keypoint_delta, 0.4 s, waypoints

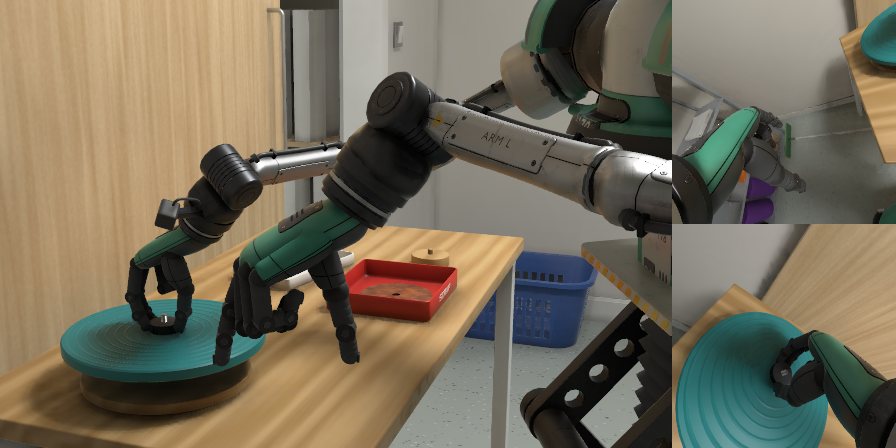R -225 410 1117, 0 100 0, -88 0 47, 29, tips 11 25 124, 25 68 125, 7 70 125, -10 41 58, -21 40 52. L -45 291 721, -1 100 0, 100 1 5, 64, tips 16 7 124, 16 -100 125, 6 -44 74, -10 -40 66, -21 -39 60. Base. Camera 1292, 0 25 97, 100 1 0

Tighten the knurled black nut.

R500500502482501499522501500t508523493i498491498m499485495r499501498l500501499 L500500500t500500500m500500500r500500500l500500500 B500500500
